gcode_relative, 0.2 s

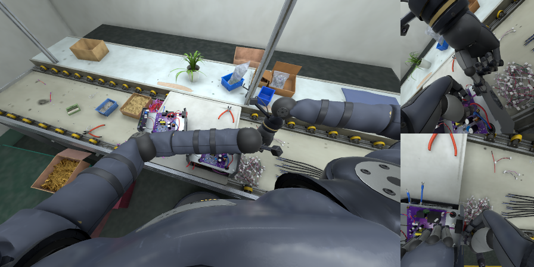R 290 -251 201, -43 72 -55, 24 -49 -84, 0, tips 12 44 122, 19 53 126, 6 44 68, -10 42 60, -21 40 55. L 310 -198 194, -12 21 -97, -87 45 20, 4, tips 15 -33 124, 15 -61 126, 7 -44 74, -10 -40 66, -22 -39 59. Base. Head -13 60. Camera 116 -16 730, 49 -11 -86, -23 -97 0

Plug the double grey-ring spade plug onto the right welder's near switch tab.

T1 G91 G1 X0.5 Y0.0 Z0.5
T2 G91 G1 X-0.8 Y-0.7 Z0.0 A0.0 B0.0 C0.0 S2.9
